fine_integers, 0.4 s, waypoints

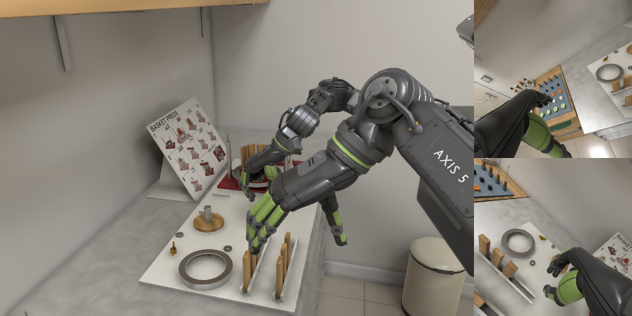R 479 -155 163, 0 0 -100, 100 -3 0, 22, tips 15 29 124, 24 65 125, 7 65 125, -10 40 66, -22 39 60. L 405 248 318, 0 -1 -100, -100 -1 0, 96, tips 15 12 123, 21 -106 124, 4 -106 125, -13 -107 122, -28 -104 102. Base. Camera 436 693 626, 10 -92 -39, -99 -10 -4
47864,-15547,16348,22533,21891,51,2164,1496,2853,12445,2356,6533,12531,667,6501,12480,-976,4045,6595,-2170,3938,5965,40470,24780,31756,22257,-22057,35,9600,1505,1198,12309,2109,-10564,12424,401,-10618,12530,-1254,-10691,12154,-2814,-10437,10222,0,0,0

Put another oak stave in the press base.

48179,-7068,13223,24280,19941,-65,2147,1508,2833,12448,2355,6539,12529,665,6507,12477,-977,4046,6599,-2119,3928,5938,40502,24906,31733,22253,-22061,33,9600,1505,1198,12309,2109,-10564,12424,401,-10618,12530,-1254,-10691,12154,-2814,-10436,10222,3,5,1
